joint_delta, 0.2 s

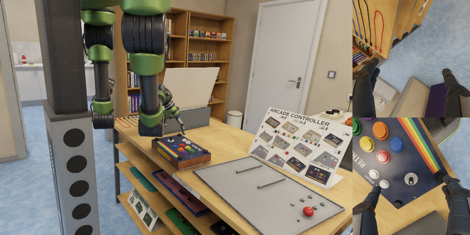R joints -54 21 87 -41 -103 -102, 434 152 913, 0 0 -100, -82 57 0, 126, tips 0 -73 146, 12 73 147, -12 73 147. L joints 69 -9 126 -30 -114 -46, 166 595 941, 16 53 -83, -85 -36 -39, 126, tips 0 75 145, 12 -74 147, -12 -74 147. Torso joints 665. Base. Camera -236 -837 1366, 55 78 -29, 82 -57 4

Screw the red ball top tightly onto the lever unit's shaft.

R522477543499492477481t500512500i500490500m500490500 L500500501500500500500 B500500500
